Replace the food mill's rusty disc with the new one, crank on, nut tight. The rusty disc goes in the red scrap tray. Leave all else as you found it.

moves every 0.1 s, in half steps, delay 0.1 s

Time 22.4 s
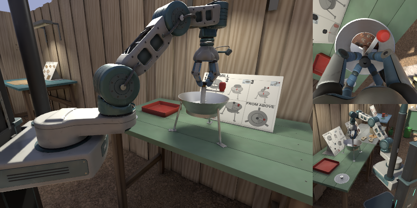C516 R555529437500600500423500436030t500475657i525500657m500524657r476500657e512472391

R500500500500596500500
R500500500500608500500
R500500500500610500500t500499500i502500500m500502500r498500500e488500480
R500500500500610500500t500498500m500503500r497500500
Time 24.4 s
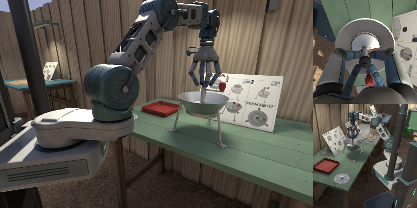C516 R555529437500600500599500488041t500470658i530500657m500530657r470500658e502469388

R500500498500610500500
R500500500502610500500e505498493
R500500500502610500500
R500498500500610500500e500500498
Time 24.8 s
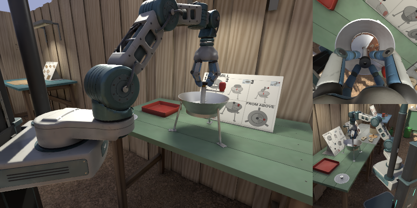C516 R555529437500600500559500419041t500470658i530500657m500530657r470500658e502469388

R500500500500610500500e502510498
R500500498500610500500
R500500498500612500500e501526508
R500500502500610500500e496524528
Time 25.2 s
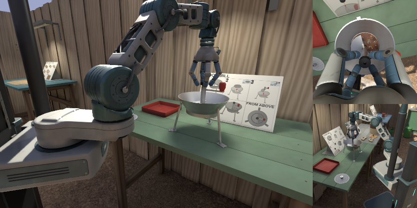C516 R555529436500600500481500402041t500470658i530500657m500530657r470500658e503469387

R498502502500610500500e492508543
R498502502498610500500e494498558
R498502500498602500500e498494562
R498502500498564500500
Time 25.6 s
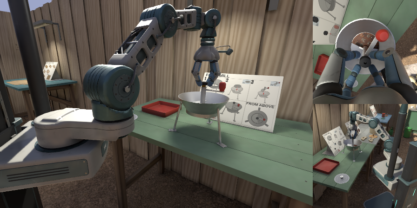C516 R555528437499600501415500448041t500470658i530500657m500530657r470500658e502473395

R496504499496524499500
hold
hold
R500500500498496500500t500505500i495500501m500495501r506500500
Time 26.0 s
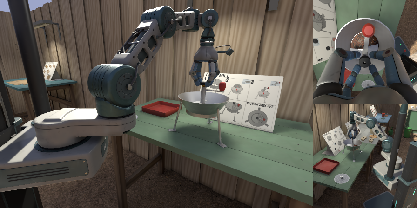C516 R555529437500600500403500475041t500470658i530500657m500530657r470500658e502473400

R500498498500492500500i490500501m500491501
R500498500500484500500t500505500i495500500m500495500r506500500
R500500500500472500500t500505500i494500500m500495500r505500500
R500500500500440500500t500507497i489500495m500490495r511500495
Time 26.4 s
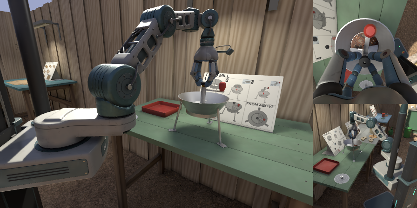C516 R555528437500600500405500468031t500474658i525500659m500524658r475500658e502472400

R500500500500406500500t500513494i479500489m500480490r520500490
R500500500500392500500t500518490i471500483m500472484r528500484
R500500500502390500500t500520489i468500480m500469481r531500481
R500498500502388500500t500522487i464500477m500466478r534500478
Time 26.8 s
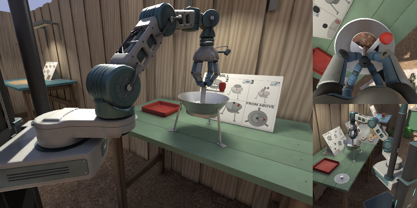C516 R555529437500600499440499420027t500476657i523500658m500523657r477500657e501472396

R500498500502388500500
R500498502502390500500m500466478
R500498502500390500500
R500498502500390500500
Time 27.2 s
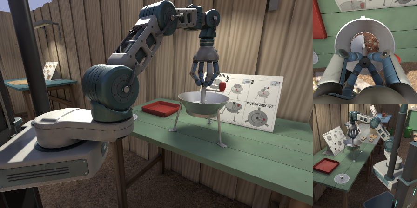C516 R555529437500600500518500402026t500477656i523500657m500522657r478500657e502472391

R500498502502390502500
R500498500500388502500e512514485
R500498502500388502500e502490498
R500498502500390502500
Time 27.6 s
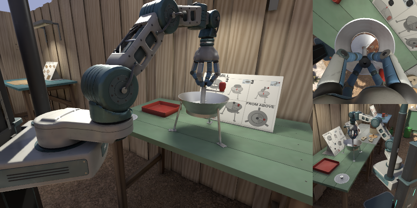C516 R555529436500600500585500447026t500477656i523500657m500522657r478500657e503471387

R500498502500390500500e502500498
R498498502500388500500e498496502
R498498502500388500500e499490504
R498498502500390500500
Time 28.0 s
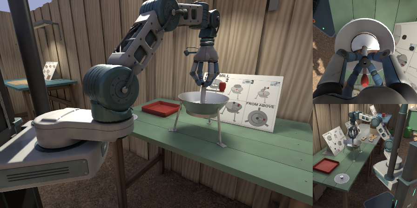C516 R555529437500600500599500516026t500477656i523500657m500522657r478500657e503469387

R498498502500390500500e506508499
R498498502498388500500
R498498502498388500500
R498500500500390500500
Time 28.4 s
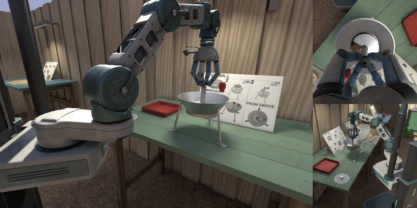C516 R555529437500600500545500589026t500477656i523500657m500522657r478500657e504471386

R498500500500390500500
R498500500500390500500
R498500500500390500500
R498500500498390500500
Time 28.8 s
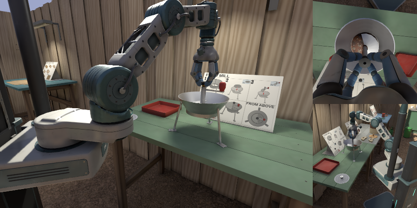C516 R555529437500600500465500594026t500477656i523500657m500522657r478500657e507472386

R500500500498388500500
R500500500500388500500
R500500500500390500500
R500500500500390500500
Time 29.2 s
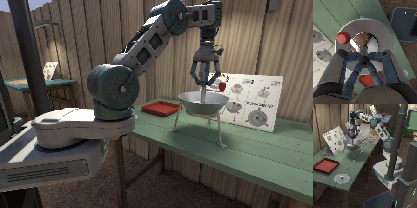C516 R555529437500600500407500537026t500477656i523500657m500522657r478500657e510472387

R500500500500390500500
R500500500500390500500
R500500500500396500500t500521489i464500476m501466478r534500478
R500500500500434500500
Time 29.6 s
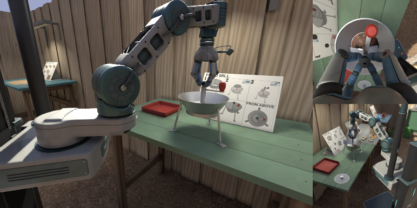C516 R555528437500600500410500457026t500477656i523500657m500522657r478500657e511472390

hold
hold
Rt500519491i467500479m501469481r531500481
Rt500512495i477500488m501479489r521500489
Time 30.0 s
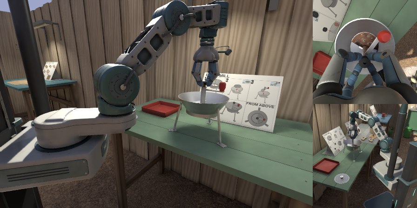C516 R555528437500600500426500433026t500477656i523500657m500522657r478500657e512472392

R500498502500502500500t500504499i492500497m500493497r507500497
R500498502500508500500t500499500i501500500m500501500r499500500
R500498500500520500500t500497500i503500500m500503500r497500500
R500498500500536500500t500496500i503500500m500503500r496500500
R500500500500566500500t500497499i502500499
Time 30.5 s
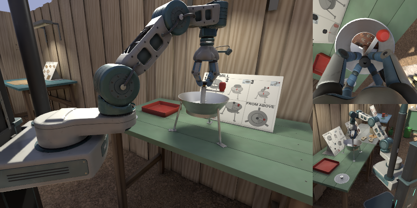C516 R555528437500600500421500438031t500474657i526500658m500525657r475500657e511472392

R500500500500592498500t500500499
R500500498500606498500t500501500i503500500m500503500r498500500
R500500498500608500500t500500501r498500500
R500500500500606500500t500498501i502500500m500503500r498500500
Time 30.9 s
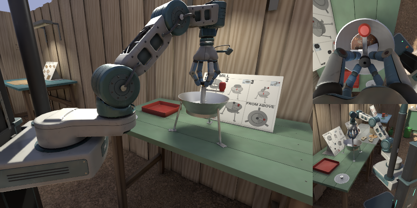C516 R555528437500600500400500495035t500473656i528500657m500527657r472500657e511472389

R500500502500606500500
R500498500500608500500r499500500
R500498500500608500500
R500500500500606500500
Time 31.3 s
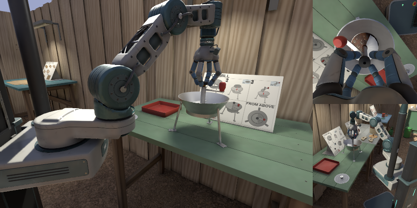C516 R555528437500600500427500568040t500471657i530500657m500530657r471500657e509472387

R500500500500606498500
R500500500500606498500
R500500500500606500500
R500500500500606500500
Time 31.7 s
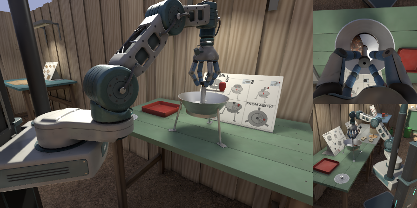C516 R555528437500600500498500600040t500471657i530500657m500530657r470500657e507472386

R500498500500606500500
R500498498500606500500e490502501
R500498502500606500500e487488508
R500498502500606500500
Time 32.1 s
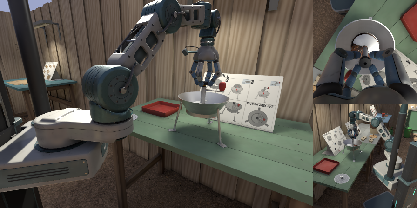C516 R555528436500600500570500571040t500471657i530500657m500530657r470500657e504471386

R500500500500606500500e494490503
R500502498500608500500
R500500500500608500500e496494499
R498498502500606498500
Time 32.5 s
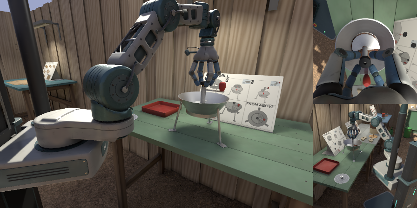C516 R555528437500600500600500499040t500471657i530500657m500530657r470500657e503470388

R500498498500606498500e496496499
R500500500500606500500e500498498
R500502498502608500500
R500500500500608500500e498498500
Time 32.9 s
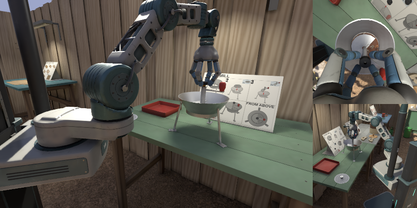C516 R555528437500600500569500428040t500471657i530500657m500530657r470500657e502469388

R500498500500608500500
R500500502500608500500e496494499
R500500500500606500500e503504496
R500498498500606500500e506524499
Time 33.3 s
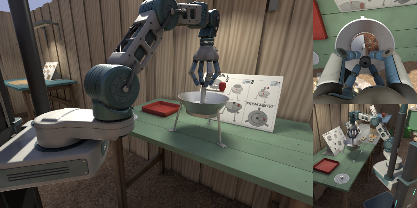C516 R555528437500600500496500400040t500471657i530500657m500530657r470500657e502468388

R500500498500608500500
R500502500500608500500e494512531
R500502502500606498500e491502553
R497502504498606498500e492494561
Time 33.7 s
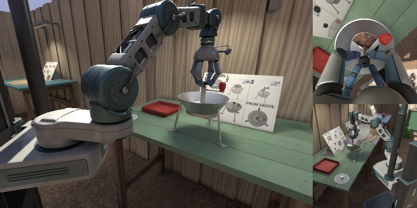C516 R555528436499600500425500433040t500471657i530500657m500530657r470500657e503473390

R498502500498600500500e498494560
R498504500496562499500
R498502500496522499500
hold
